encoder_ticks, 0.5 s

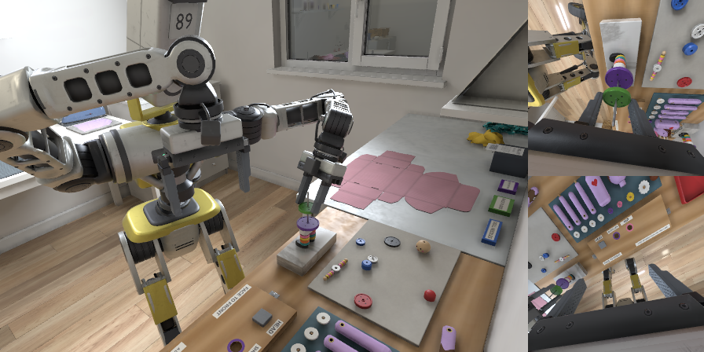R joints 129 17 -98 84 -53 98 -113, 402 -36 1106, 0 0 -100, 0 -100 0, 110. L joints 78 89 -68 132 -66 78 -44, 300 246 934, 2 -44 -90, 100 5 0, 45. Torso joints 327. Base. Camera 847 -198 1369, -77 45 -45, 53 85 -6
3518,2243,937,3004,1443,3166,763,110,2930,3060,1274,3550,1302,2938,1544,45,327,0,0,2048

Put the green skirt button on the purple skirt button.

3518,2243,937,3004,1443,3166,763,110,2871,3070,1230,3560,1240,2865,1514,36,327,0,0,2048
